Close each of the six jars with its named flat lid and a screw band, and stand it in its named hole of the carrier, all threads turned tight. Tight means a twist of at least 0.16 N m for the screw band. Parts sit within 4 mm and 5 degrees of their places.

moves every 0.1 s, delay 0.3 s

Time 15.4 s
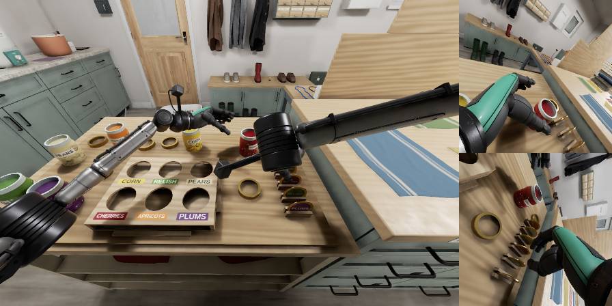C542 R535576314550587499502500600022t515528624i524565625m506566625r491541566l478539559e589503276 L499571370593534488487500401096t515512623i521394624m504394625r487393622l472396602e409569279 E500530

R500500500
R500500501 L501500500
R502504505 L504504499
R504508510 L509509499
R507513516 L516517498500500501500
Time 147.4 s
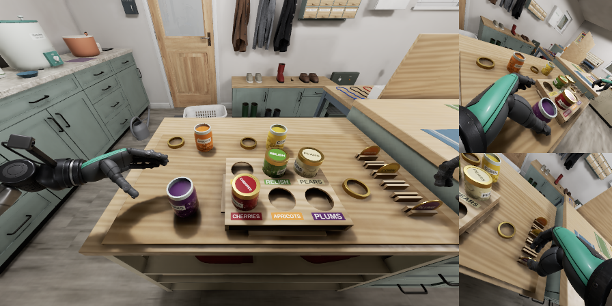C542 R622571296501600500505500600023t515528624i524566625m506565625r490540566l479539560e617559198 L449572313591534475473500404096t515513623i522395624m505394625r488393622l472397603e379573221 E500530

R508503496500499500500
R502501499
hold
hold
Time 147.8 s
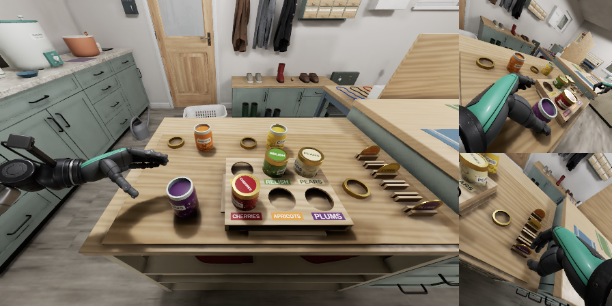C542 R632574292500600500501500600023t515528624i524566625m506565625r490540566l479539560e615562195 L449572313591534475473500404096t515513623i522395624m505394625r488393622l472397603e379573221 E500530

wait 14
R500504505 L504504499
R499508511 L508510498
R498514518499500500500 L515517496
R498518522 L519523495
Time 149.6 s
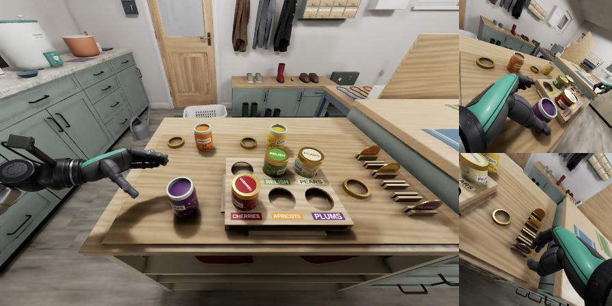C542 R632574292500600500501500600023t515528624i524566625m506565625r490540566l479539560e615562195 L449572313591534475473500404096t515513623i522395624m505394625r488393622l472397603e379573221 E500530

R499520518 L522526494
R499519512e501502504 L523527494500500501500
R499518505 L521523494e504505499
R500518502 L517519495e503504499
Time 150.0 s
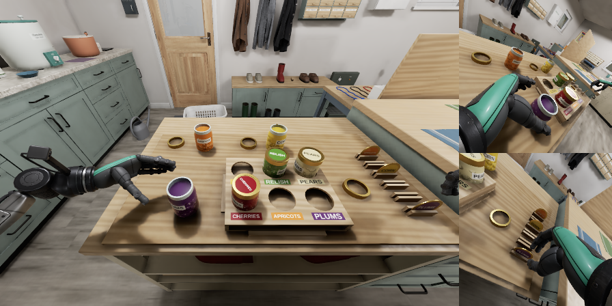C542 R631580298500600499500501600023t515528624i524566625m506565625r490540566l479539560e617560198 L454579312591534475473500404096t515513623i522395624m505394625r488393622l472397603e381575220 E500530

R500516500 L513514496
R500513500 L510511497
R500507500 L506505498
hold
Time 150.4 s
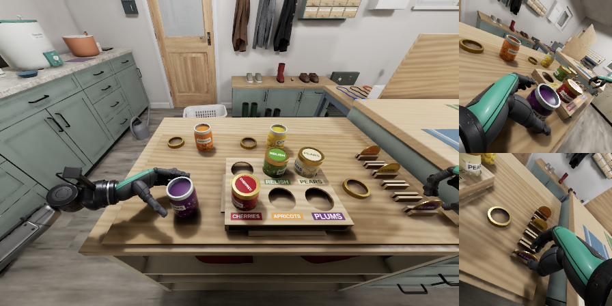C542 R631587302500600499501501600023t515528624i524566625m506565625r490540566l479539560e617560198 L462588309590534474473500404096t515513623i522395624m505394625r488393622l472397603e383578219 E500530

R500500499 L500500500
hold
hold
hold
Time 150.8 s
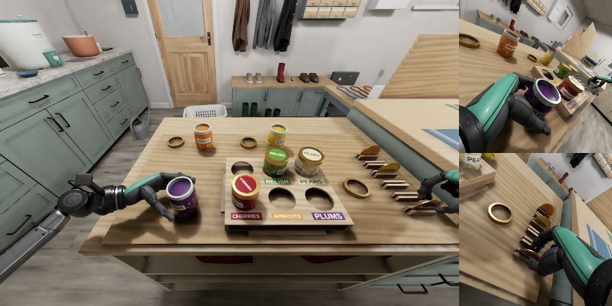C542 R631591302500600500501500600023t515528624i524566625m506565625r490540566l479539560e617560198 L465591308590534475473500404096t515513623i522395624m505394625r488393622l472397603e383579219 E500530

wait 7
Lt500495501i499504501m499501500r500501500l500501501
Rt500504500i500496500m500496500 Lt500489502i499508501m499505500r500505500l500504502
hold
Ri500496500m500496500 Lt500492501i500505500m500505500r500504500l500502501
Rt500503500i500496500m500495500 Lt500495500i500505500m500505500r500504500
Rt500503500i500496500 Li500505500m500505500r500504500
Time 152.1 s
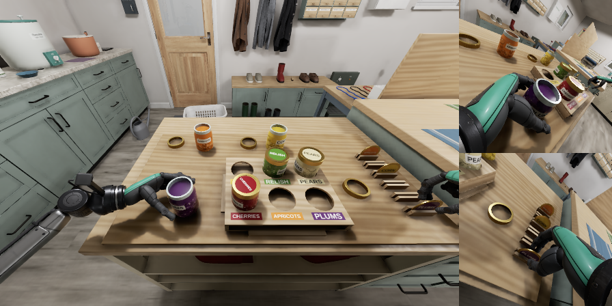C542 R631591301500600500501500600022t515529624i524565625m506565625r490540566l479539560e616561197 L465591308590534475473500404096t515508624i521399625m504395625r488395622l472399604e384579219 E500530

Rt500503500i500496500m500495500 Lt500497500i500505500m500505500r500504500
Rt500503500i500495500m500495500 Lt500496500i500505500m500505500r499504500l500501500
Rt500503500i500496500m500495500 Lt500495500i500505500m500505500r499504500
Rt500503500i500495500m500495500 Li500505500m500505500r500504500l500499500
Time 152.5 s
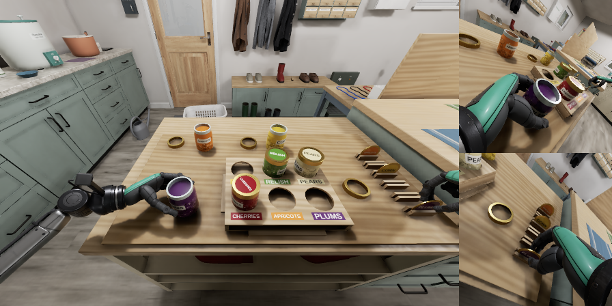C542 R631591301500600500501500600011t515533624i524560625m506559625r490540566l479539560e616561197 L465591308590534475473500404080t515499625i521406625m504402625r488401622l472401605e384579219 E500530

Rt500504500i500495500m500496500 Lt500496500i500499500m500505500r500504500l500502501
Rt500501499i500499499m500499499 Lt501500500i500499500m500505500r500504500l500507504
Rt500506498i499499499m499498498r500500498l500500499 Lt500501500m500505500r500504500l501500500
Rt501510496i499497498m499496497r500500497l500500497 Lt500493500i500505500m500502500r500507500l500501501
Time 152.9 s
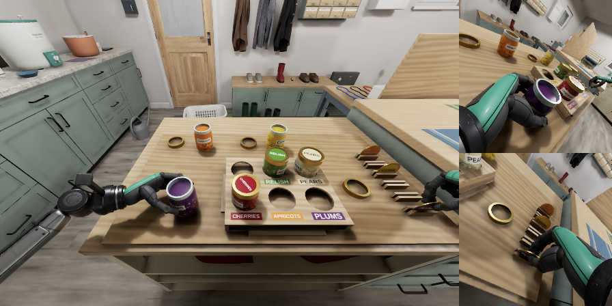C542 R631591301500600500501500600003t515536624i524555625m506554626r490540566l479539560e616561197 L465591308590534475473500404070t515495624i521411625m504408625r487405622l472401605e383579219 E500530

Rt501511497l501500497 Lt501479499i500511500m500504500r500507500l500504501
Ri499496498m500495497r500500497 Lt502467495i500517499m500507499r500505500l500510503
Rr500500497l501501498 Lt502467495m500508499r500504500
R500494500t501509497m500494497l500500498 L500495500t502466494i500518499m500510499l500506501
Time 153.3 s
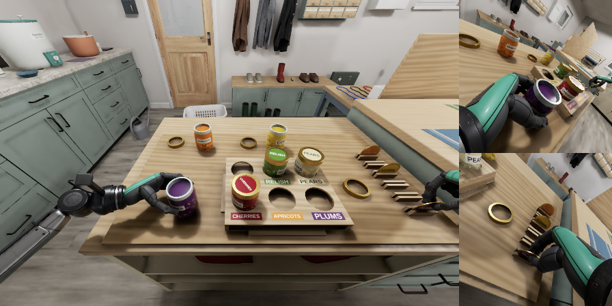C542 R631591301500600500501500600002t515537624i523554625m506553625r490540565l479539559e616561197 L465591308590535475473500404069t515495624i521410625m504411625r487411622l472403606e383579219 E500530

R500487500r500500497l500500498 L500489500l500504500
R499476500m499494498r500500497l500500498e503497505 L500477500
R499466500500501500500e504496507 L499466500
R494459502499503501500i499495499r500501497l500501498e507491512 L500457501
